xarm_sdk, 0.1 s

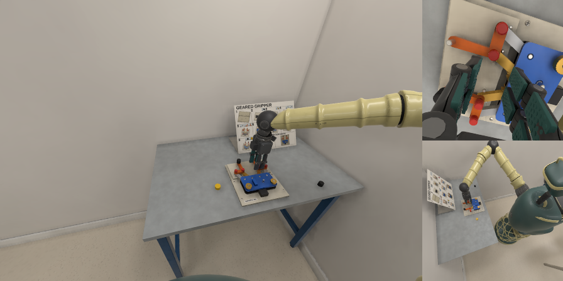R 664 -206 86, 1 1 -100, -97 -25 -1, 40. Base. Camera 139 3 576, 82 3 -57, 4 -100 0
arm.set_servo_cartesian([664.4, -206.1, 86.1, -179.6, 0.2, -75.5])
arm.set_gripper_position(302)
base.move(0.0, 0.0, 0.0)

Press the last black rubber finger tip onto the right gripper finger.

arm.set_servo_cartesian([654.4, -256.1, 83.7, -179.8, -0.1, -75.6])
